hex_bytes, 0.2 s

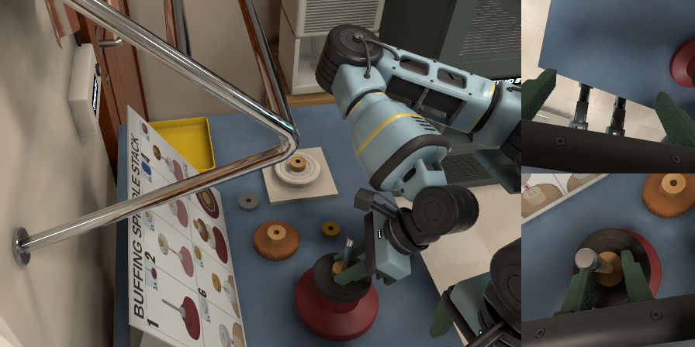R 148 716 473, -58 81 7, 11 -1 99, 30. L 239 552 226, 0 100 0, -34 0 94, 110. Base. Camera 828, 1 72 69, 100 -2 0

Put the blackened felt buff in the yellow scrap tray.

8E58006B7800800800FF8800800800800800800000800800800
